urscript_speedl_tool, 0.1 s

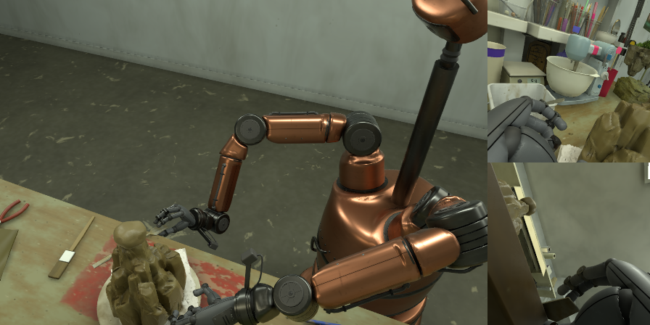R -235 887 720, -78 -6 -62, 4 -100 4, 31, tips 13 17 104, 20 60 105, 5 61 105, -8 34 56. L -121 721 409, -69 42 59, 65 0 76, 26, tips 14 -13 90, 13 -66 91, 5 -37 62, -8 -34 55. Camera 1790, -1 67 74, 100 1 0

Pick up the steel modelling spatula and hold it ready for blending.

speedl(in_tool([0.000, 0.000, 0.000, 0.00, 0.00, 0.00]), a=5) # right
rq_move(183) # right
set_thumb([0.000, 0.009, 0.000]) # right
set_index([0.000, -0.011, 0.000]) # right
set_middle([0.000, -0.012, 0.000]) # right
set_ring([0.000, 0.000, 0.000]) # right
speedl(in_tool([0.000, 0.000, 0.000, 0.00, 0.00, 0.00]), a=5) # left
rq_move(173) # left
set_thumb([0.000, 0.000, 0.000]) # left
set_index([0.000, 0.000, 0.000]) # left
set_middle([0.000, 0.000, 0.000]) # left
set_ring([0.000, 0.000, 0.000]) # left
